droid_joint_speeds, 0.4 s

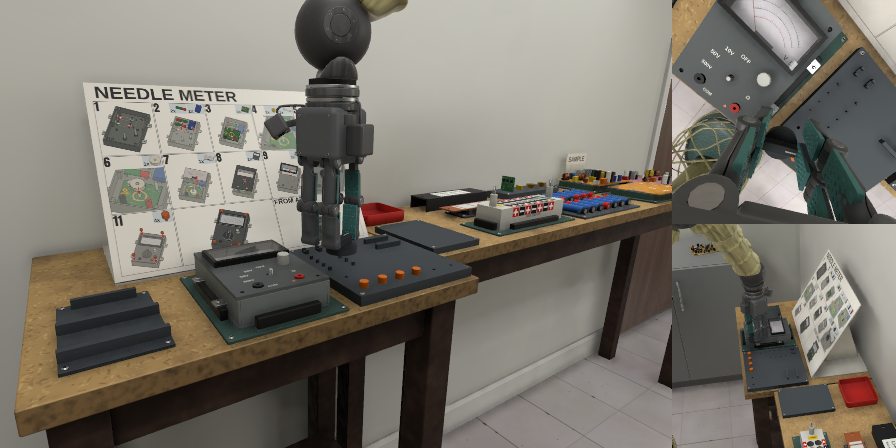R joints 145 26 23 124 -54 -43 42, 606 -185 74, 0 0 -100, 16 -99 0, 37. Torso joints 537. Camera 268 216 219, 61 -75 -26, -77 -64 2

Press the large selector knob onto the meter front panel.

[-0.30, 0.03, 0.47, -0.14, -0.23, -0.27, -1.22, 0.76, -0.002]
